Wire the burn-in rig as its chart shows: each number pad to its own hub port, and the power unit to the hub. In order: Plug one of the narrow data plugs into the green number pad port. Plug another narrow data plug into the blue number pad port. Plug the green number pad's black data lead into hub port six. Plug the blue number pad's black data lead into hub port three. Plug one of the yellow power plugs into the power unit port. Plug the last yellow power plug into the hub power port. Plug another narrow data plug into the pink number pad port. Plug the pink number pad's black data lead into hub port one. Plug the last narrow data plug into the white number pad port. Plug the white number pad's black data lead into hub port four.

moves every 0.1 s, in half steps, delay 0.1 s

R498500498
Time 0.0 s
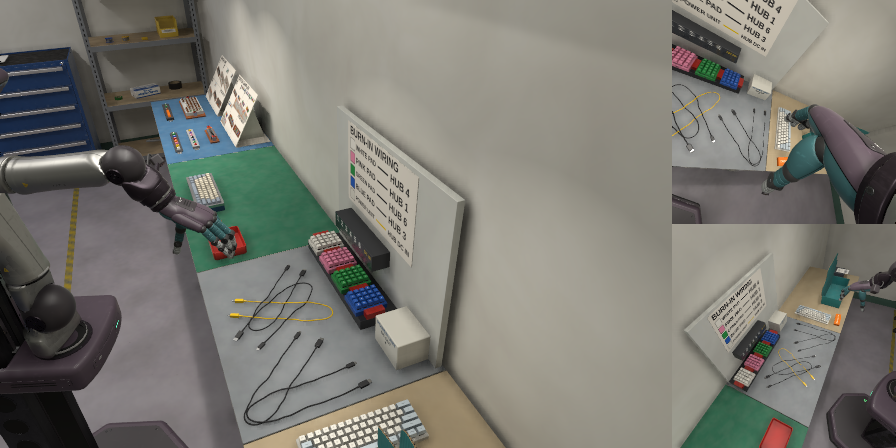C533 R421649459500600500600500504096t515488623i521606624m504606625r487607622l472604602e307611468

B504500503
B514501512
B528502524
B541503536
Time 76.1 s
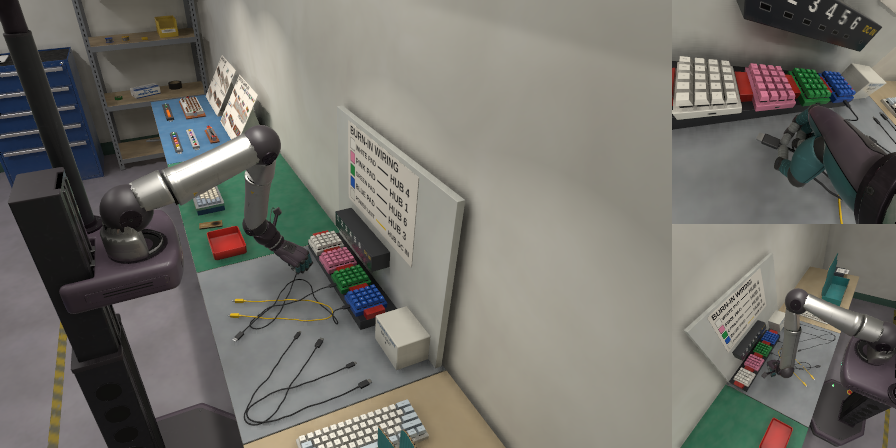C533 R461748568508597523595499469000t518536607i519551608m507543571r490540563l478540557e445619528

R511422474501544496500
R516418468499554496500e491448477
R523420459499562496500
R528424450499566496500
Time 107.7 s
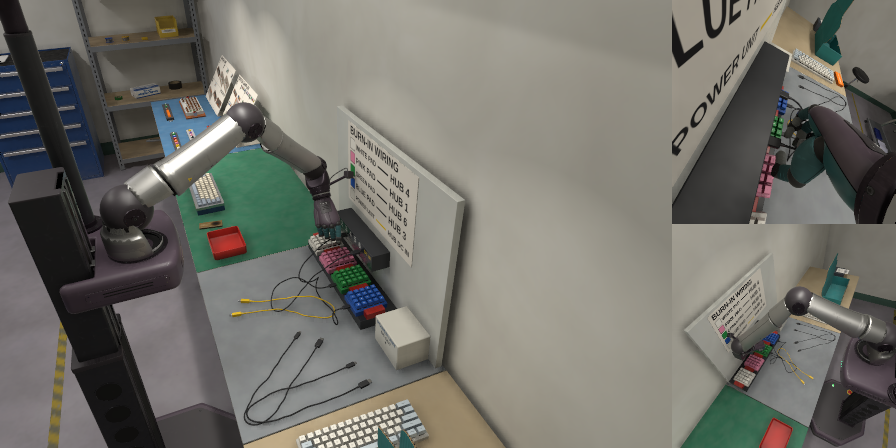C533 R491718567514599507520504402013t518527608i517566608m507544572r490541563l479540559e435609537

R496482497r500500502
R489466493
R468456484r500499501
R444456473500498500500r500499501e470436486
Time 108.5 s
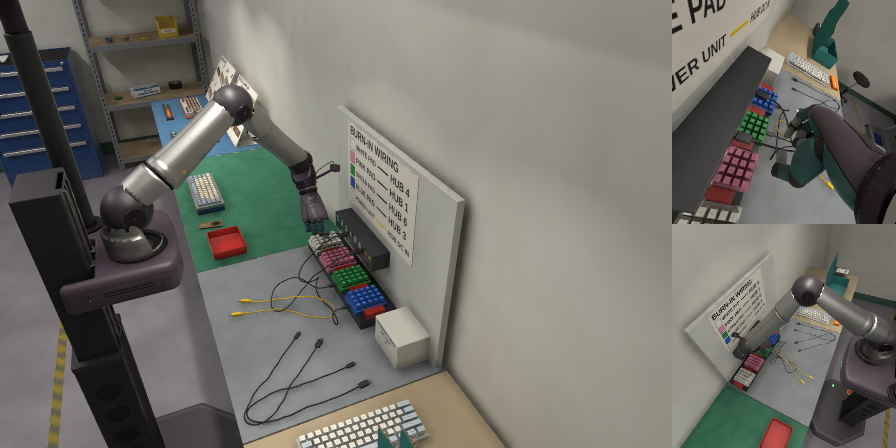C533 R482711563514599508525504403011t518529606i517565608m507544574r490540566l478539559e428595534

R431504465500432498500
R437508468500430498500
R440510472500430498500
R444512473502430498500
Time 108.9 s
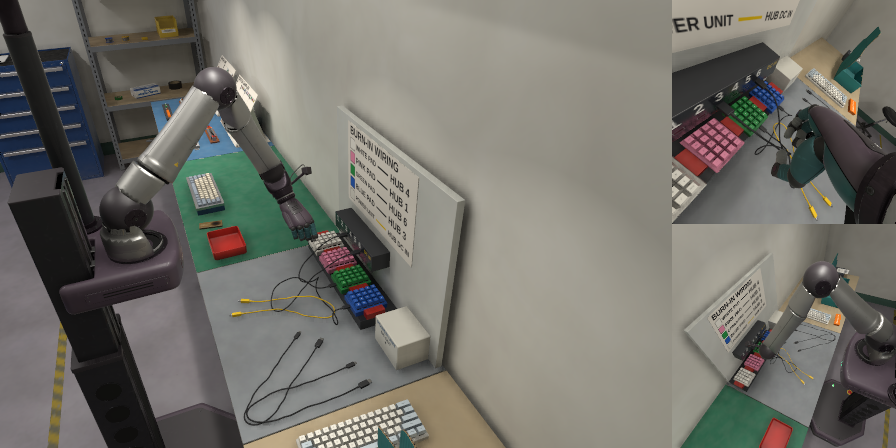C533 R468711557511599513561503421011t518529606i517565608m507544574r490540566l478539559e421584531

R446514473502430498500
R448514475502430500500
R448518475502430500500
R452518476502430500500
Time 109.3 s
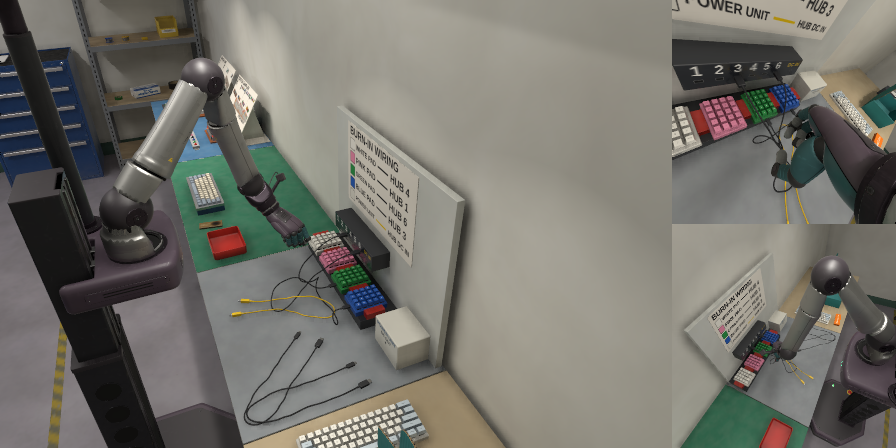C533 R459713553506598517587503452011t518529606i517565608m507544574r490540566l478539559e415579530

R452522476502430500500
R455522478502430500500
R453522480504430499500
R455522482504430499500
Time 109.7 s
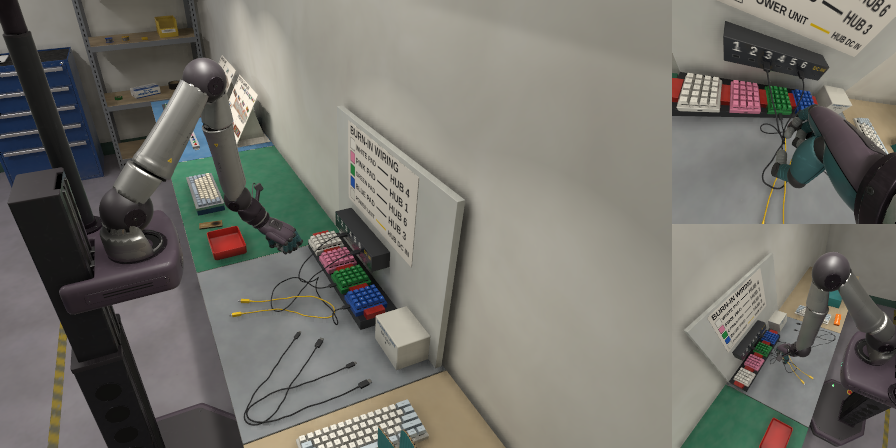C533 R452716550500598518599503484011t518529606i517565608m507544574r490540566l478539559e418579526

R455524484504430499500
R457528483504428499500
R457528483506428499500
R457530483506428501500
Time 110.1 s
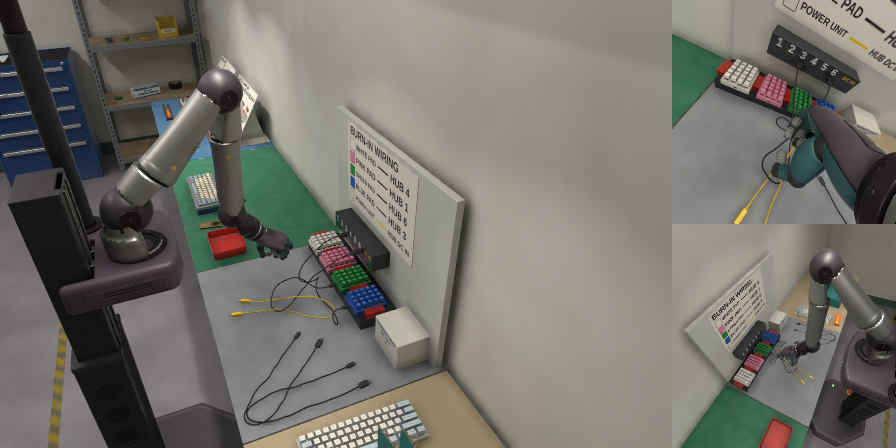C533 R443721547492598518596502529011t518529606i517565608m507544574r490540566l478539559e429583517

R457534481504430501500
R459536483504430501500
R461540483504430499500
R461544483504428499500
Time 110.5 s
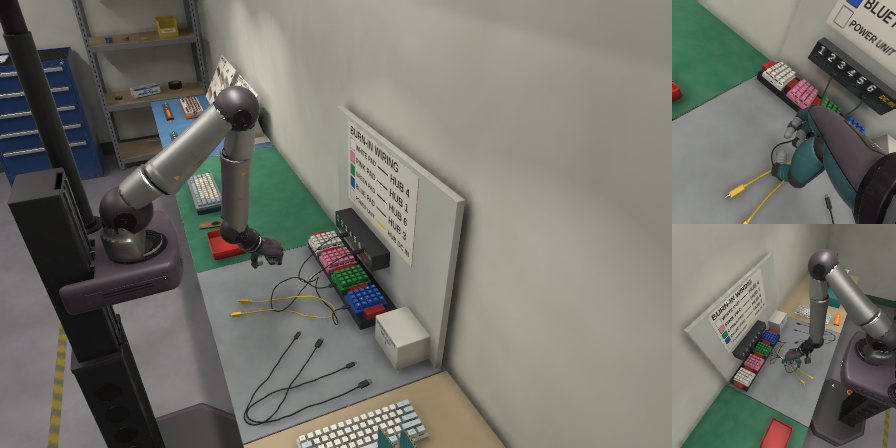C533 R437726545485598516579502561011t518529606i517565608m507544574r490540566l478539559e439590507

R463548483504428501500
R463554483504428501500
R464560485502430502500
R466568484502432502500
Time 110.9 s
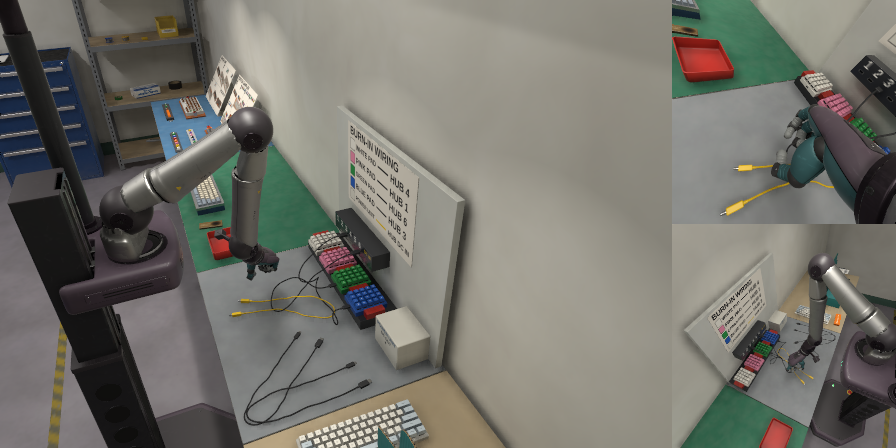C533 R429734542479597509544501590011t518529606i517565608m507544574r490540566l478539559e447599497

R470574488502444502500
R476576489502460502500
R483568492500476500500
R489556493
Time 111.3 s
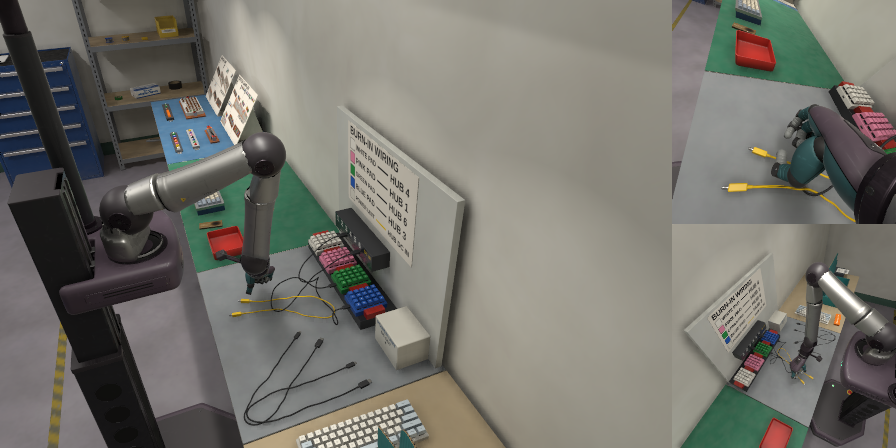C533 R424746539476597503512500599011t518529606i517565608m507544574r490540566l478539559e453612493

R496534497
hold
hold
R498500498
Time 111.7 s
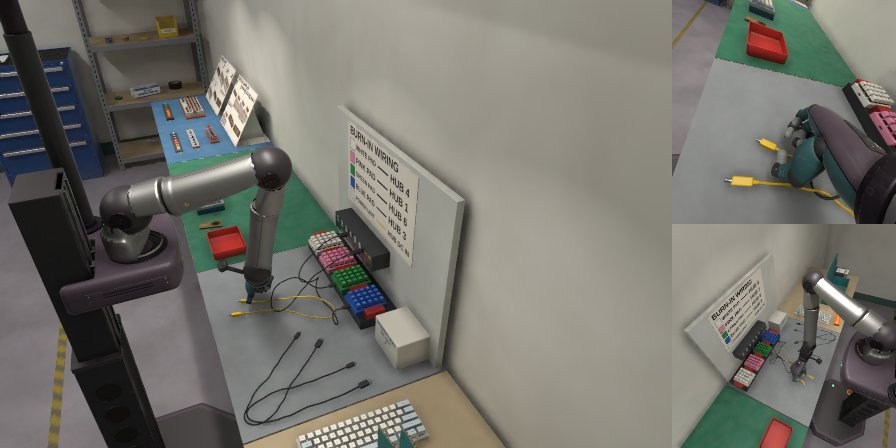C533 R423753539476597501507501600011t518529606i517565608m507544574r490540566l478539559e455620495

hold
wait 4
R498510500t500502500i500498499
R498522500502500500500t500506499i501494498m500500498r500501498l501500498
R498532500t500503499i501497499m499500500r500500499l501500500
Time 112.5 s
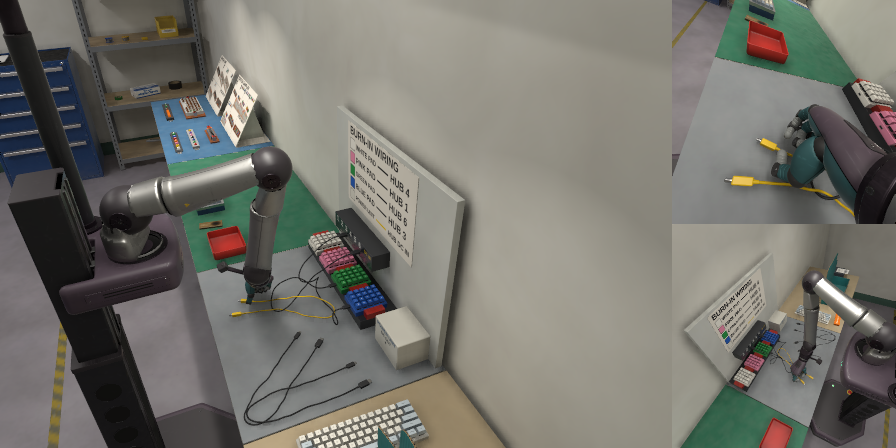C533 R423754539476597501507501600010t518529606i517565608m507544574r490540566l478539559e455620495

R500532500t500506498i501494498m500500498r500500498l500500498
R500526500t500498501i500502501m500500501r500500501l500500501
R500518500m500500501
Ri499504502
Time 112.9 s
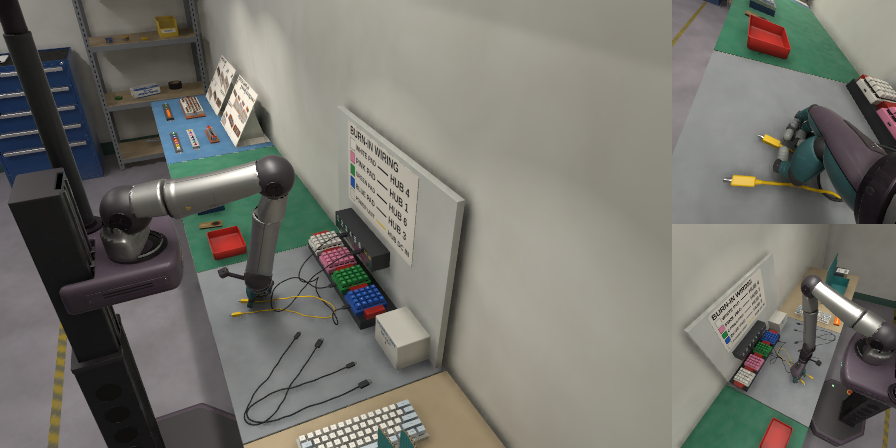C533 R423759539476597502507500600003t518534605i519560606m506544573r490540565l479540558e456626495

hold
R498500498
hold
Rt500498501
hold
Rt500504500i501495500
hold
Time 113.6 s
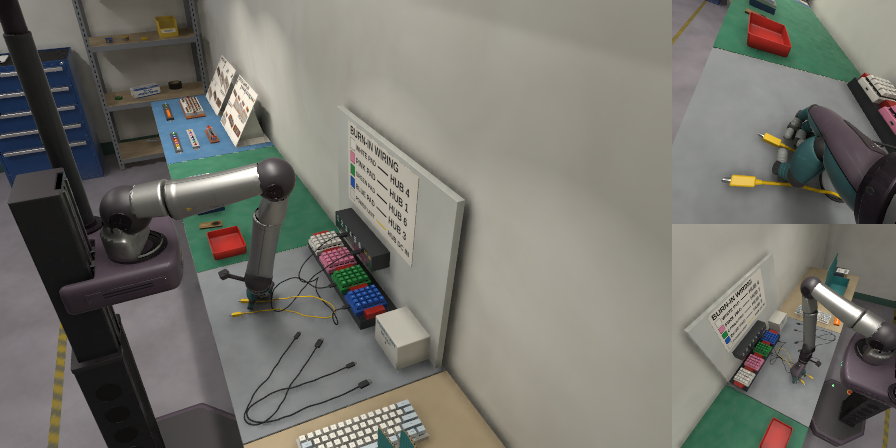C533 R423760539476597502507500600007t518531606i518563608m506544574r490540566l479540559e456627495

hold
Ri500495500
Ri500495500
Rt499497500i500495500
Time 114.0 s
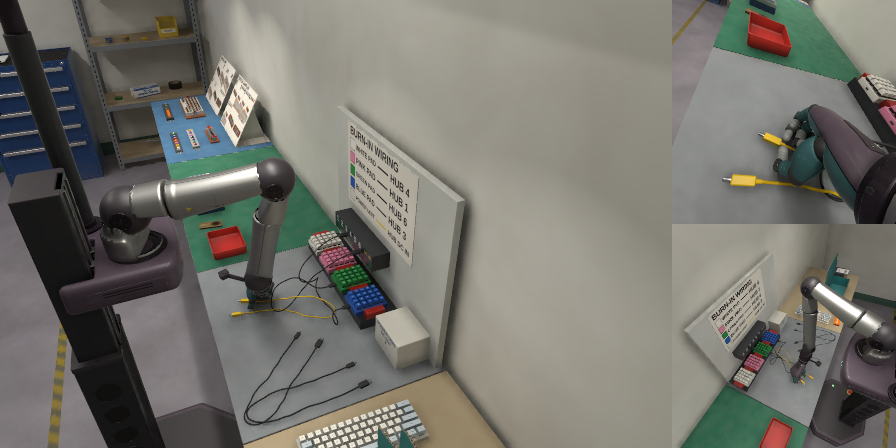C533 R423760539476597502507500600001t518535606i519558608m506544574r490540566l479540559e456627495

Ri501495500
Rt500499500i500499500
Rt501508497i501494496m500500499r500500499l500500499
Rt502516493i502489492m500500497r500500497l500500497
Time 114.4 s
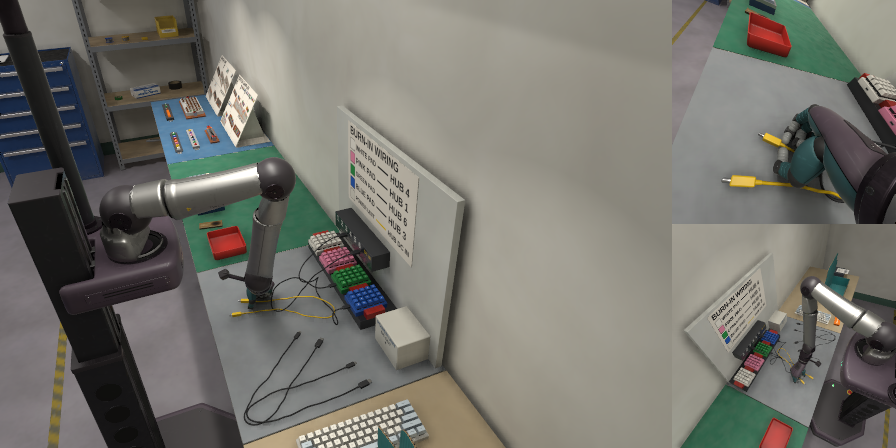C533 R423760539476597502507500600001t517533606i519554608m506543574r490540566l479540559e457627495

Rt503519490i504485489
Rt502513493i503488493m500500497r500500497l501501497
Rt501508496i501492496m500500497r500500497l501501498
Rt500506497i501494497m500500497l501501498
